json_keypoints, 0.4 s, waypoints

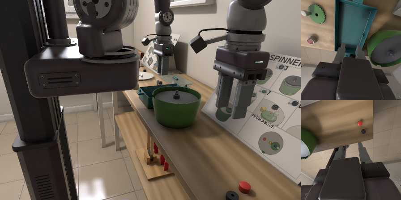R 293 -321 191, 1 0 -100, -4 -100 0, 45. L 326 162 145, 1 -1 -100, 5 -100 1, 35. Base. Camera 9 -627 364, 29 87 -39, 95 -31 2
{"right": {"points": [291.9, -321.4, 310.8, 294.0, -288.9, 190.8, 291.2, -354.0, 190.8]}, "left": {"points": [325.4, 163.6, 265.1, 327.5, 134.6, 145.5, 324.7, 189.2, 144.7]}, "base": [0.0, 0.0, 0.000]}

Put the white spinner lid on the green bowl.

{"right": {"points": [292.2, -320.7, 311.0, 294.3, -288.5, 190.9, 291.6, -353.6, 191.1]}, "left": {"points": [329.7, 311.5, 245.3, 333.4, 284.3, 125.4, 327.4, 338.7, 125.3]}, "base": [0.2, -0.1, 0.000]}
